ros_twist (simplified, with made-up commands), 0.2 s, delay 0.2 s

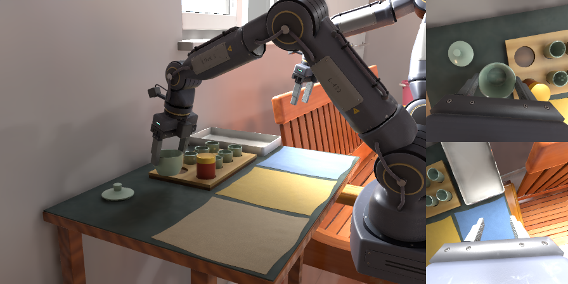R 437 -308 183, 25 -6 -97, -25 -97 -1, 58. L 621 194 94, 28 -7 -96, -25 -97 0, 77. Base. Camera 30 1024 411, 47 -84 -27, -87 -49 0

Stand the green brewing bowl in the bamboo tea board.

right_twist: {linear: {x: 0.000, y: 0.000, z: 0.000}, angular: {x: 0.00, y: 0.00, z: 0.00}}
right_gripper: {position: 0.058}
left_twist: {linear: {x: 0.062, y: -0.126, z: 0.004}, angular: {x: -0.01, y: -0.02, z: -0.25}}
left_gripper: {position: 0.072}
cmd_vel: {linear: {x: 0.000, y: 0.000}, angular: {z: 0.00}}
